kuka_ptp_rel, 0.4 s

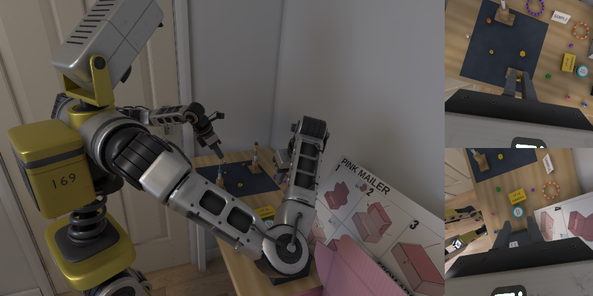R joints 35 55 -13 108 81 -100 152, 444 -296 224, 22 36 -91, 86 -52 0, 34. L joints 63 26 -68 106 -133 87 49, 490 39 165, 43 -17 -88, -37 -93 0, 12. Torso joints 449. Base. Camera -157 -646 648, 63 65 -44, 72 -69 0

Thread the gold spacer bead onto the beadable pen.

L: PTP_REL {A1 -3.73, A2 0.35, A3 -2.43, A4 -1.57, A5 -3.99, A6 -4.40, A7 0.00}
L: GRIP(0.0)
